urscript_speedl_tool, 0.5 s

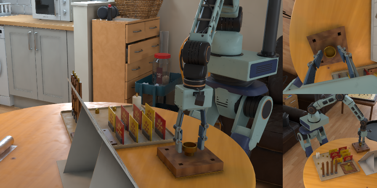R 158 467 1039, -1 100 0, -94 -1 -33, 62. Base. Camera 535, 1 29 96, 100 -2 0

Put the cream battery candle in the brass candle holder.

speedl(in_tool([-0.005, 0.000, -0.051, 0.00, 0.00, 0.00]), a=5)
rq_move(140)
set_base([0.000, 0.000, 0.000])
